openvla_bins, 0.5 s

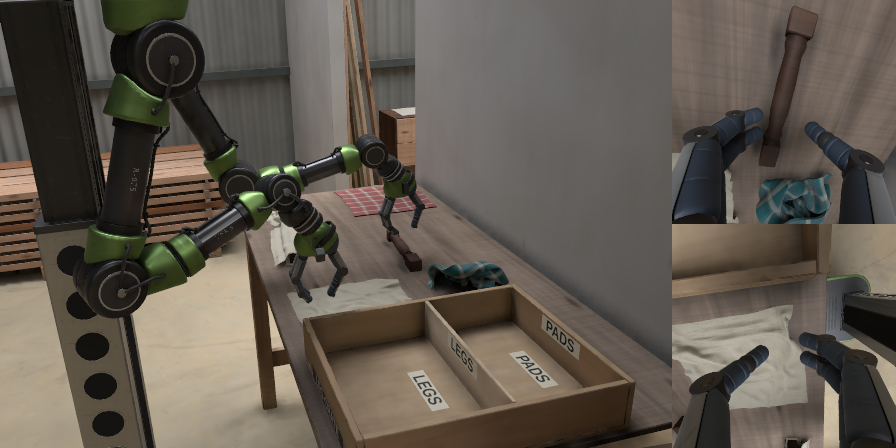R -35 140 1287, 4 94 35, -97 12 -19, 33, tips 0 -26 145, 12 25 147, -12 25 147. L 183 4 1682, 12 92 37, 94 -23 26, 46, tips 0 32 146, 12 -31 147, -12 -31 147. Base. Camera 685, -4 -94 -35

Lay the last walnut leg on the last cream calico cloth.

128 128 128 128 128 128 67 128 128 128 128 128 128 128 128 128 129 137 131 128 128 128 93 128 128 128 128 128 128 128 128 128 128 128 128
